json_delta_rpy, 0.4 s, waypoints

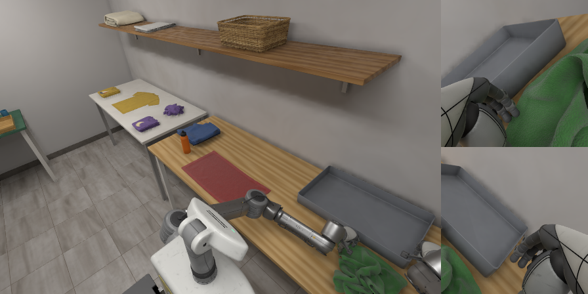R 692 -400 212, 9 2 -100, 98 17 9, 63, tips 12 11 134, 25 90 135, 7 90 135, -11 91 131. L 713 -170 21, 4 -1 -100, -97 24 -4, 56, tips 13 -15 134, 25 -87 136, 7 -88 135, -12 -89 132. Base. Camera -92 -326 1131, 50 64 -58, 74 -66 -9

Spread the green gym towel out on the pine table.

{"right": {"position": {"x": -0.2, "y": 0.0, "z": 0.0}, "thumb": {"thumb_x": 0.3, "thumb_y": -0.3, "thumb_z": 0.0}, "index": {"index_x": 0.0, "index_y": -0.7, "index_z": 0.0}, "middle": {"middle_x": 0.0, "middle_y": -0.6, "middle_z": 0.0}, "ring": {"ring_x": 0.0, "ring_y": -0.6, "ring_z": 0.0}}, "left": {"position": {"x": 0.4, "y": 0.2, "z": -6.3}, "rotation": {"roll": 0.0, "pitch": -0.1, "yaw": 0.0}, "grip": 0.56, "thumb": {"thumb_x": -0.4, "thumb_y": 1.2, "thumb_z": 0.0}, "index": {"index_x": 0.0, "index_y": -0.5, "index_z": 0.0}, "middle": {"middle_x": 0.0, "middle_y": 0.4, "middle_z": 0.0}, "ring": {"ring_x": 0.0, "ring_y": 0.2, "ring_z": 0.0}}, "base": {"forward": 0.0, "left": -0.1, "turn_left": 0.0}}
